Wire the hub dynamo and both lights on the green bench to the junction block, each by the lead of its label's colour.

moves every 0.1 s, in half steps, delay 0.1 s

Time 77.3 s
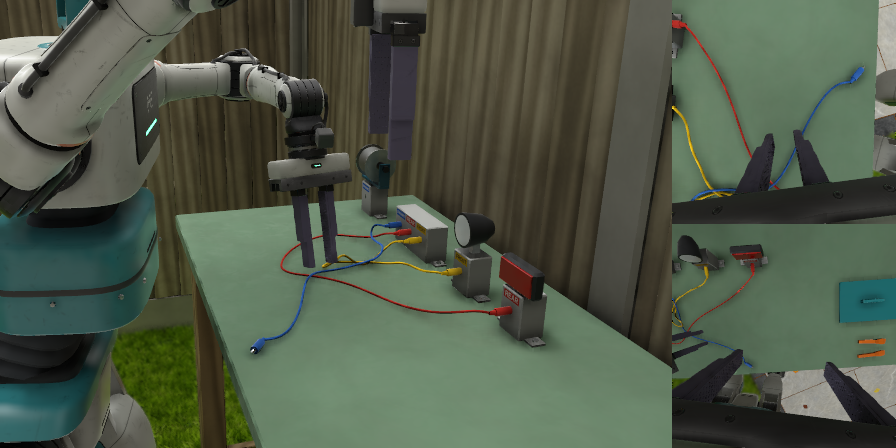C519 R516547456500600500510500401128e476494394 L494613519510597479409500459031e460548602

Re500500500 L449506403498556499500e564500440
L449508403500556500500
L451506403499556502500
L453504409497554501500
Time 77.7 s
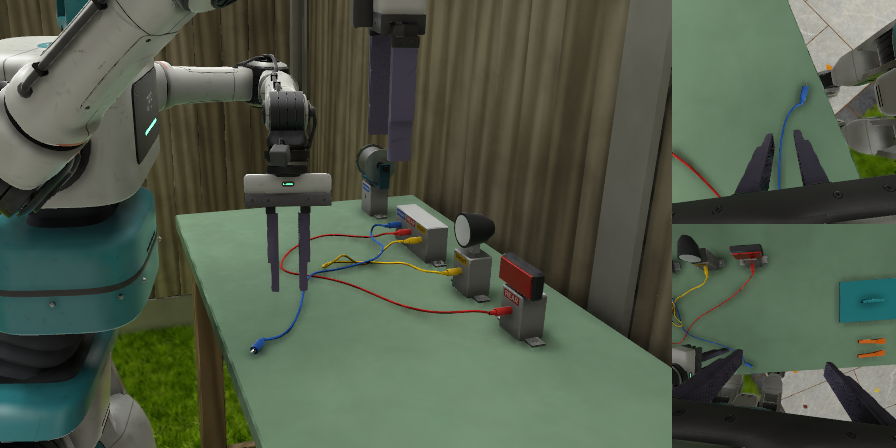C519 R517547456500600500510500401128e476495394 L482614497499597477400500502031e474549585

L461504428498542499500
L472502451498528499500
L487502476500514500500
hold
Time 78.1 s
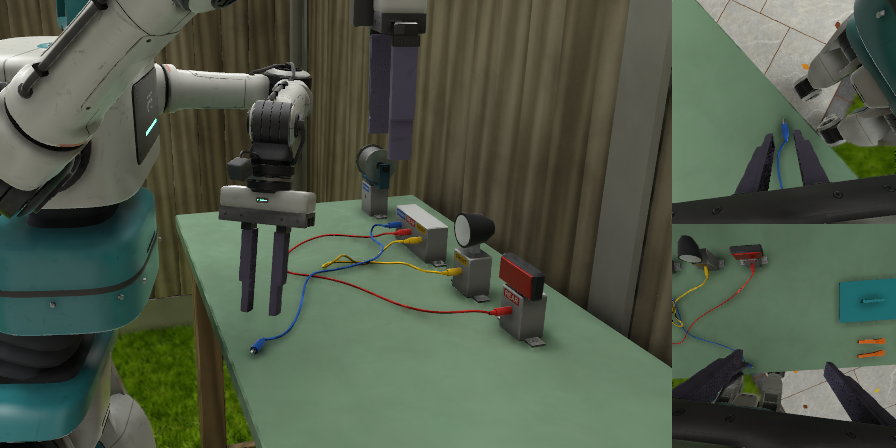C519 R516547456500600500510500401128e476494394 L475615484493597477404500529031e480550575

L500500500
hold
L500502500
L500516500
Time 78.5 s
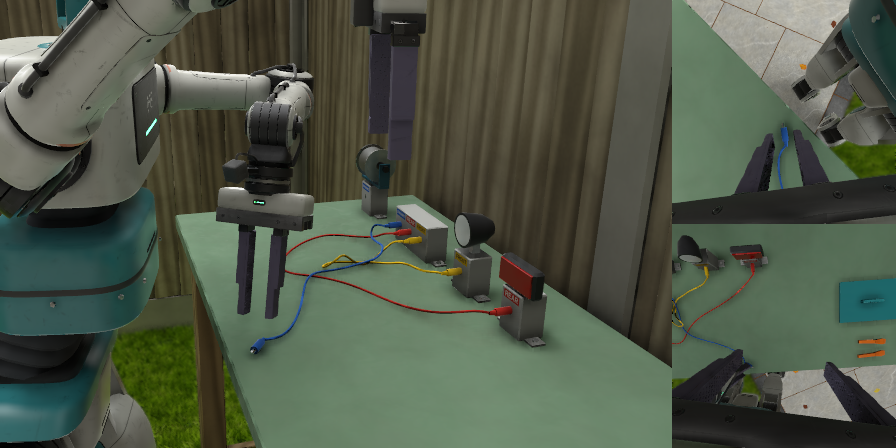C519 R516547456500600500510500401128e476494394 L474615483493597478405500531031e481550573

L500532500497500501500
L501542498
L500546500
L500540500
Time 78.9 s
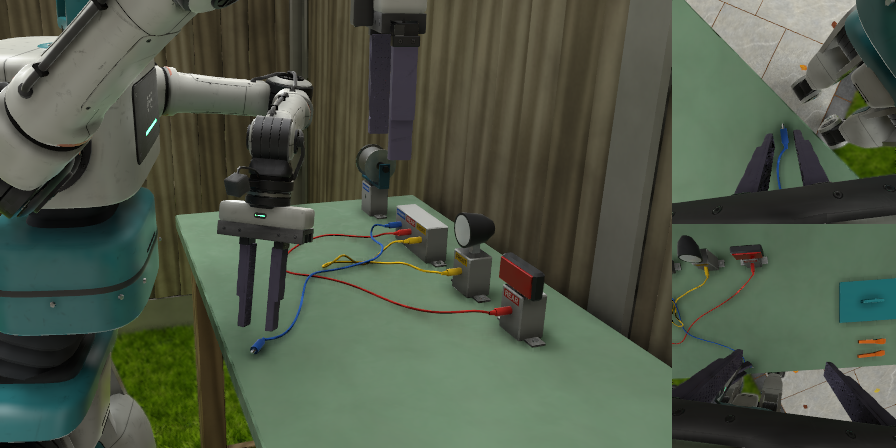C519 R516547456500600500510500401128e476495394 L474621483492597476405500530031e480554574

L500530500e499510497
L500516500
hold
hold
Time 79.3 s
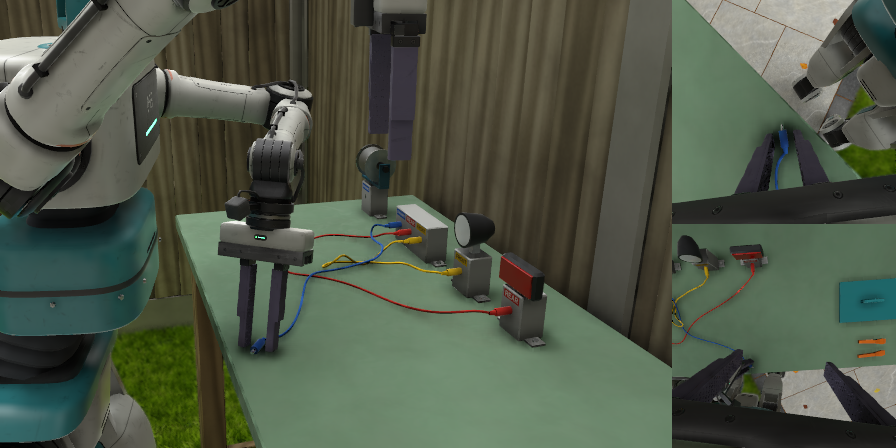C519 R517547456500600500510500401128e476495394 L474628483492597476405500530031e480557574

L500500500500500500469
hold
hold
hold
hold
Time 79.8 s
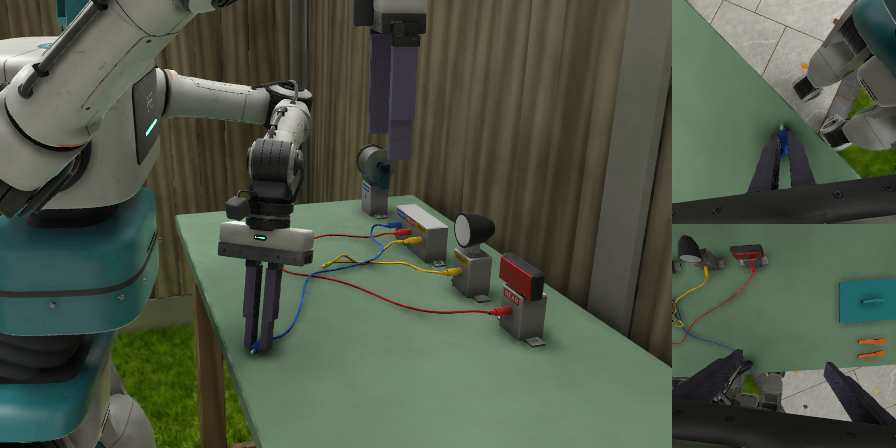C519 R516547456500600500510500401128e476495394 L474628483492597476405500530011e480557574

hold
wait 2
L500476500
L500452504500498500500
L504440524500490500500
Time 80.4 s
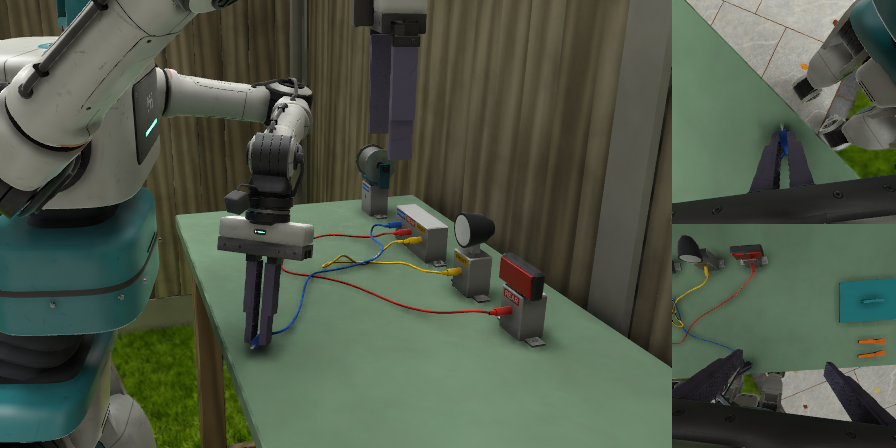C519 R517547456500600500510500401128e476495394 L474624483492597476405500530011e480556574

L509442546500482500500
L516462578502468501500
L520486603501458503500
L521498614499454502500
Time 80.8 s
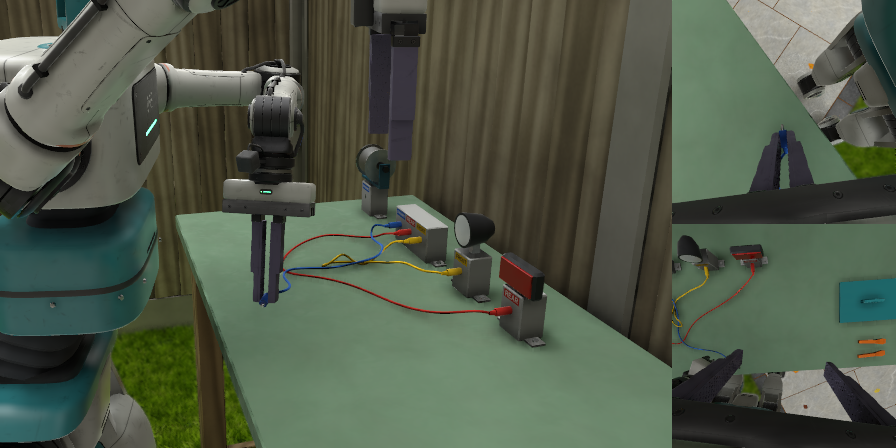C519 R517547456500600500510500401128e476495394 L477614496497597475401500511011e475549585

L521502619500452500500e399490596
L523504619502450501500e393486584
L523504619502450501500
L523502619502452501500
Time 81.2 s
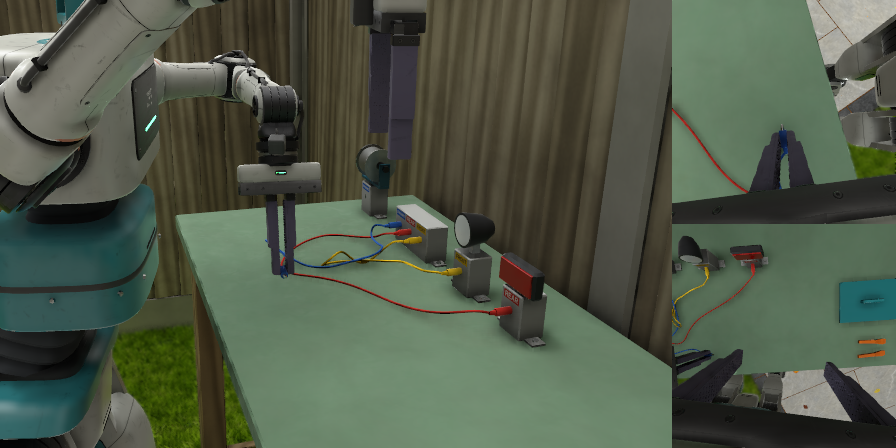C519 R516547456500600500510500401128e476494394 L482615523506597475404499474011e452548607

L523500619502452501500
L523502619502450501500
L522502621502450501500
L522502621503452499500
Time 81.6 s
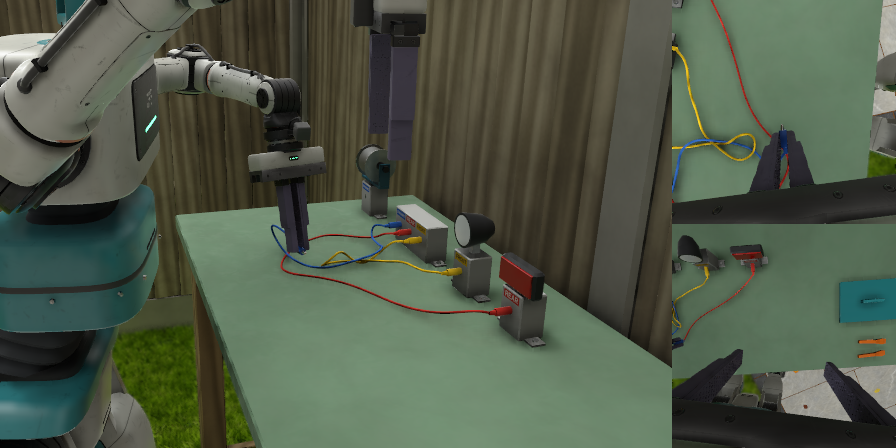C519 R516547456500600500510500401128e476494394 L487615550514597479420499440011e428546617

L522502621503452499500
L522502621502452501500
L522502621500450500500
L522502621501450498500e464502501
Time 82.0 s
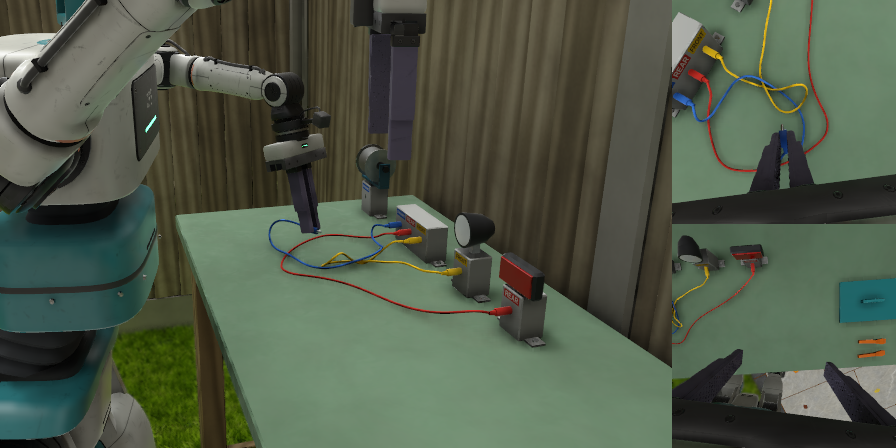C519 R517547456500600500510500401128e476494394 L493615581521597487453499412011e410543619

L520502620503452499500
L520500620502452501500
L519500622502450501500
L519502622502450501500
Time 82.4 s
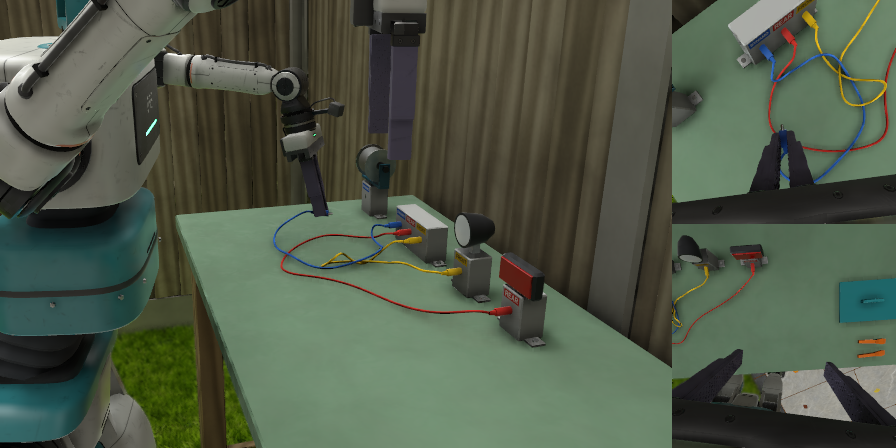C519 R516547456500600500510500401128e476495394 L497615608524597496489499401011e406544619

L520504620503452499500
L523504615503454499500
L525504605503458499500
L532510577502472501500
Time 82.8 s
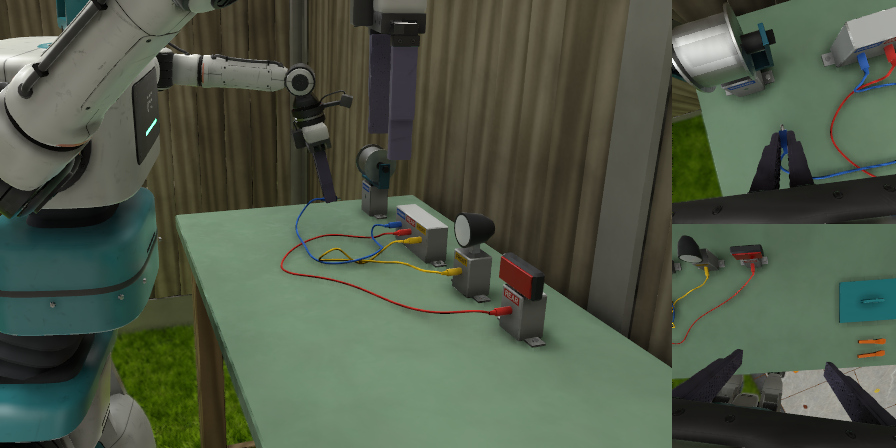C519 R516547456500600500510500401128e476495394 L501616631524597504521499402011e409545619

Re500500500 L541516548502486501500e550502497
L544518528503494499500
L543514516
L525512508
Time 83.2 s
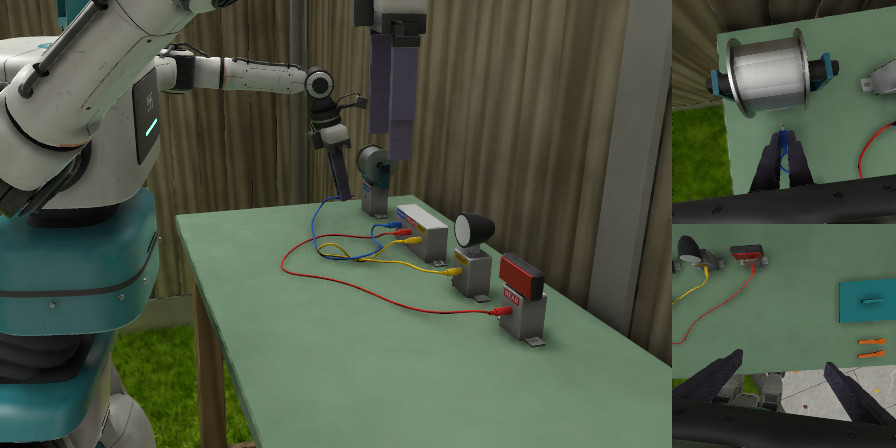C519 R517547456500600500510500401128e476495394 L510619641523597507531499405011e420546619

hold
hold
hold
L507498499
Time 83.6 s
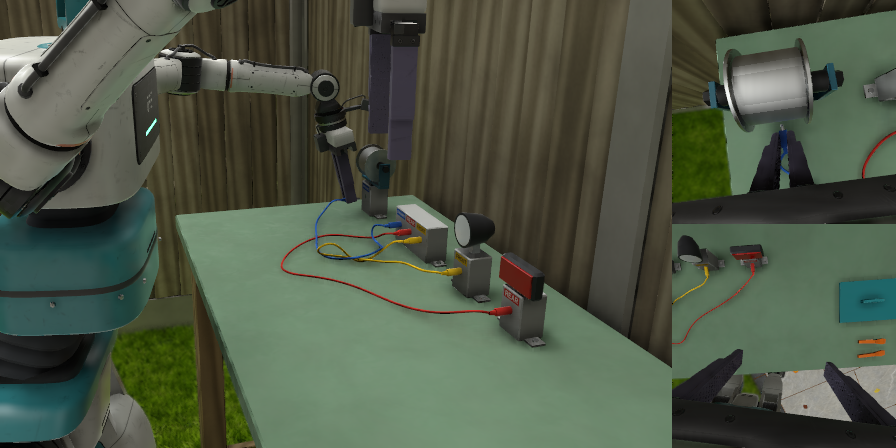C519 R516547456500600500510500401128e476495394 L512620642523597507531500405011e423546618

L514496502
L516496503
L513498504
L513500504
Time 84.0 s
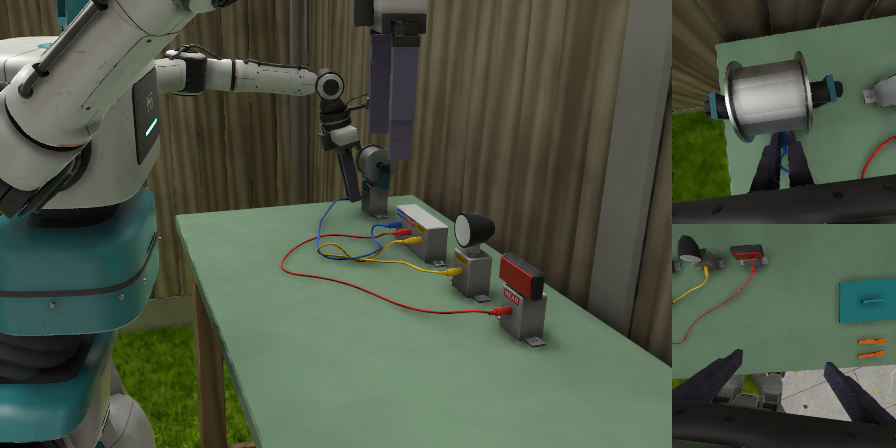C519 R517547456500600500510500401128e476495394 L514620642523597507531500405011e426546618

L513500504
L516502503501500498500
L520502505502500496500
L522502506503500495500
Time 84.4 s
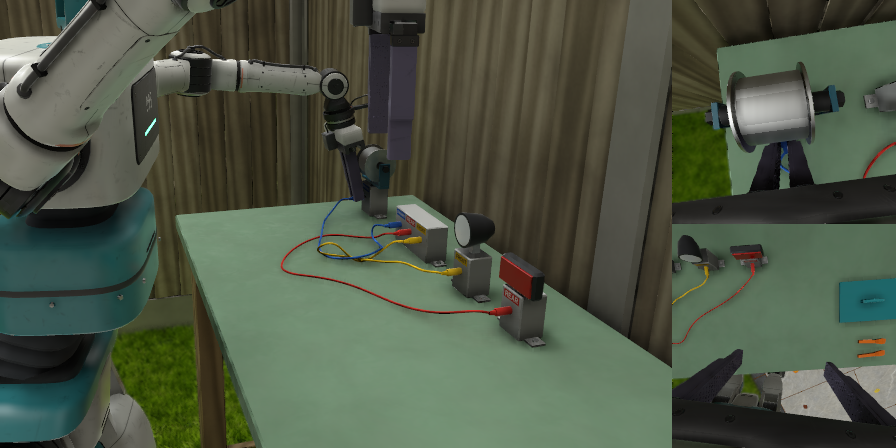C519 R516546456500600500510500401128e476495394 L516620643523597507531500405011e429547617

L525502508
L522502506501500494500
hold
R504502502
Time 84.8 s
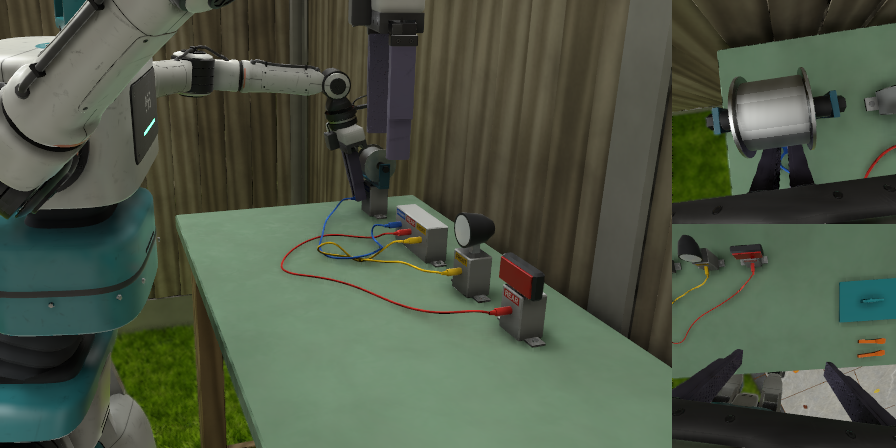C519 R516546456500600500510500401128e476495394 L517620643523597507531499405011e431547617

hold
L518502504
L510502503502500496500
L504502500501500498500
L501502498
L497502496
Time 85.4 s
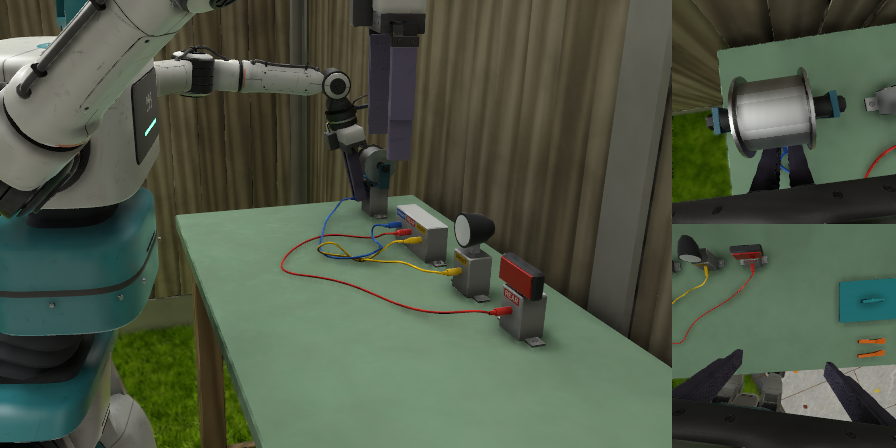C519 R516547456500600500510500401128e476495394 L517620643523597507532500405011e430547617

hold
hold
L499502497499502502520
hold
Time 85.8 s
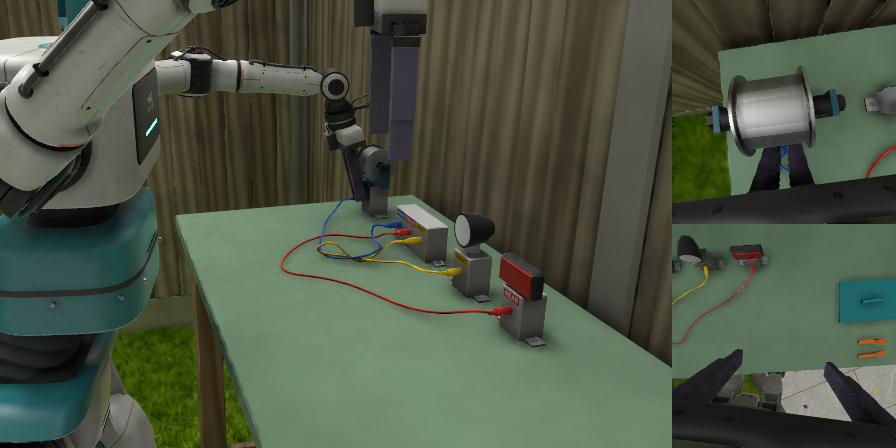C519 R517547456500600500510500401128e476495394 L517620643524597508532500405011e429547617

L499502497
hold
L500500500
hold
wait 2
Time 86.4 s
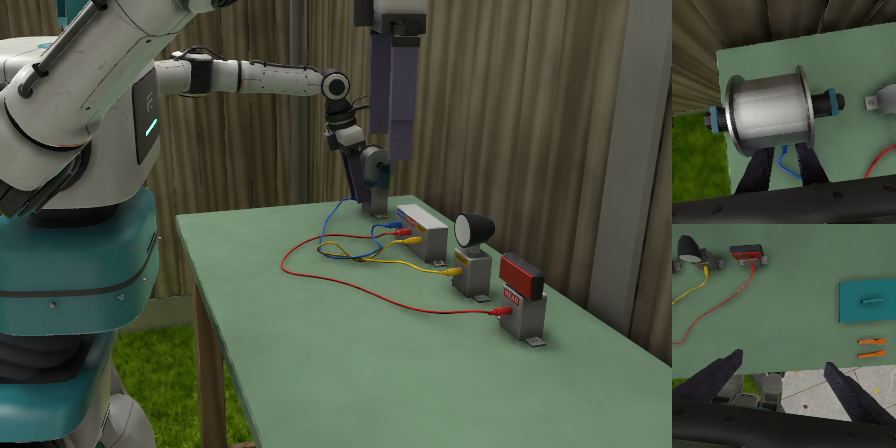C519 R516547456500600500510500401128e476495394 L517620643523597507531500405031e429547617

L494478499
L486452498
L468428493
L448414493
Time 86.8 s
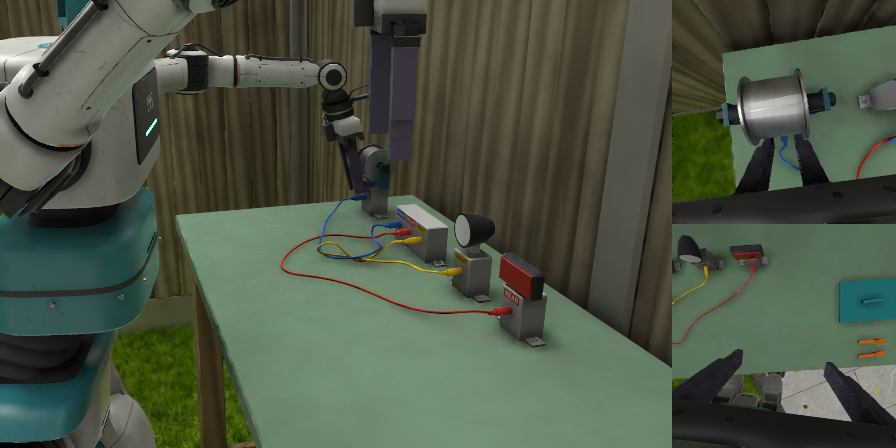C519 R517547456500600500510500401128e476495394 L515613643524597507531500405031e427546618

L429414495
L418420496
L413424496
L417426493
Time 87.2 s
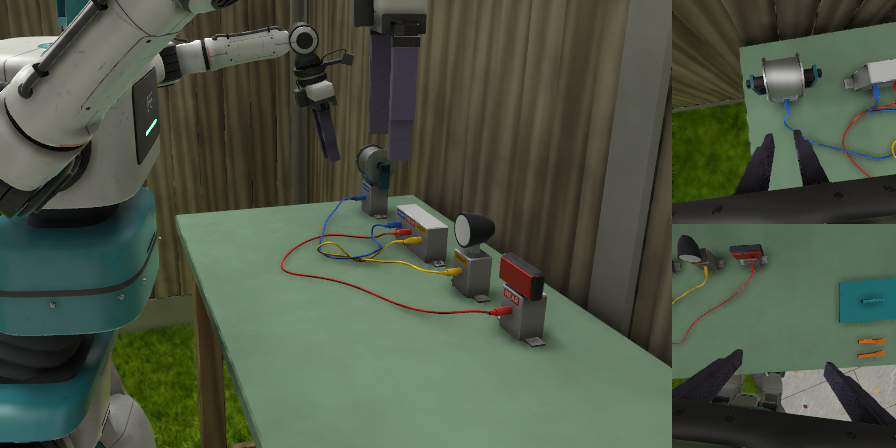C519 R516547456500600500510500401128e476495394 L499594642524597508531500405031e412543619

L434440495
L454460498
L476482500
L492496498
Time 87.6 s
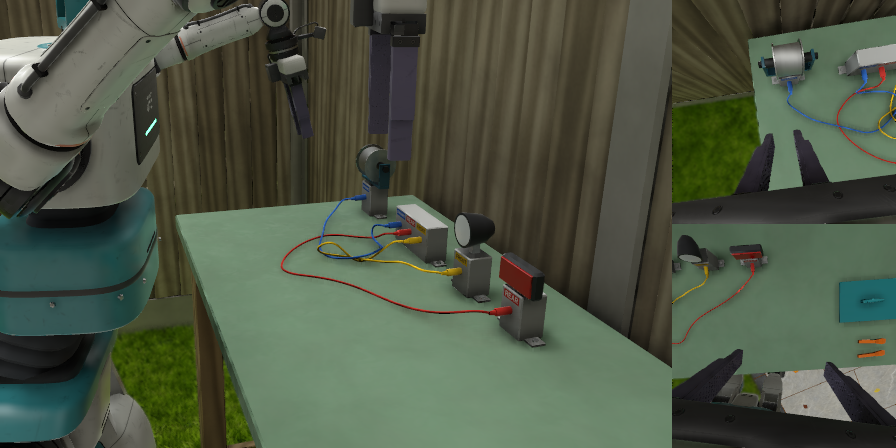C519 R516547456500600500510500401128e476495394 L486582641524597508531500405031e401542619

hold
hold
hold
hold
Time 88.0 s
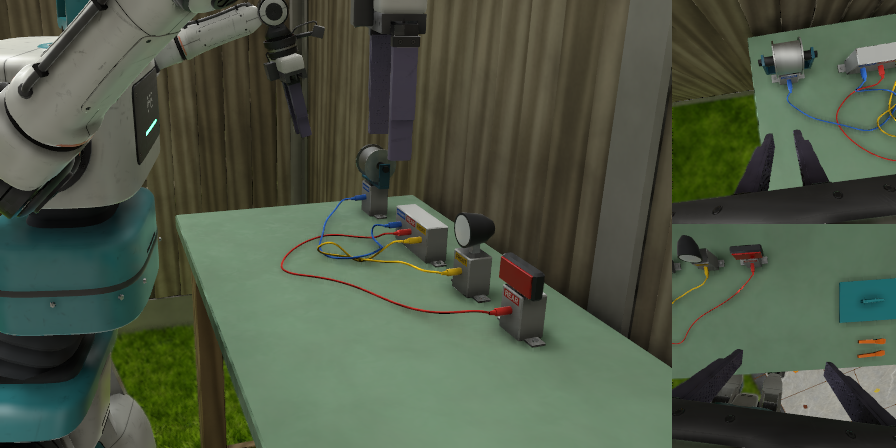C519 R516547456500600500510500401128e476495394 L485582641524597507531500405031e401542619

hold
hold
hold
hold
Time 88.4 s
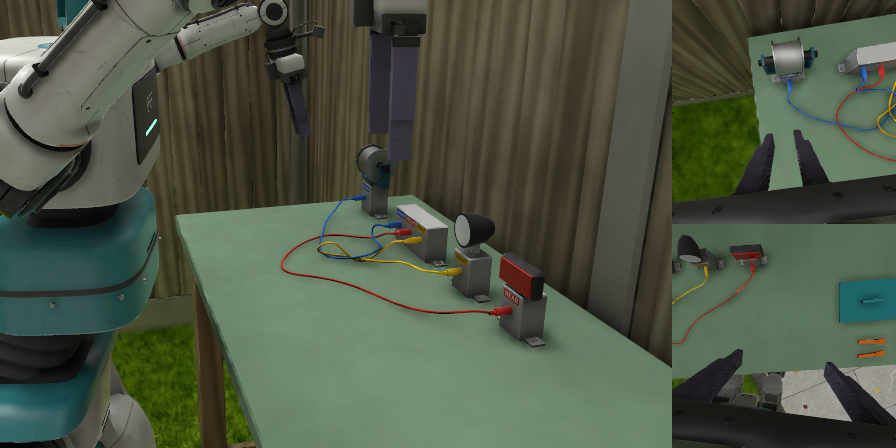C519 R516547456500600500510500401128e476495394 L485582641524597507531500405031e401542619

done
